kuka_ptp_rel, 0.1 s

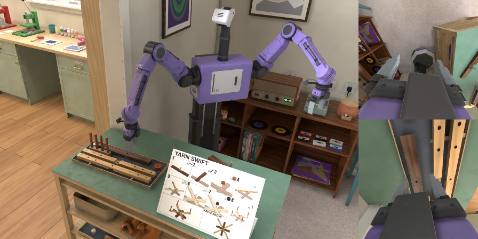R joints 160 39 -55 109 1 -33 -97, 257 -601 105, 0 0 -100, 74 -67 0, 58. L joints 167 24 -8 104 -4 -71 38, 464 390 302, 0 0 -100, 34 -94 0, 94. Torso joints 806. Base. Camera 1639 -832 1075, -82 29 -50, 32 95 3

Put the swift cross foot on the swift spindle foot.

R: PTP_REL {A1 0.00, A2 0.88, A3 -0.19, A4 -0.04, A5 -0.29, A6 1.00, A7 -0.37}
L: PTP_REL {A1 0.12, A2 0.02, A3 -0.07, A4 0.10, A5 -0.04, A6 0.03, A7 -0.03}
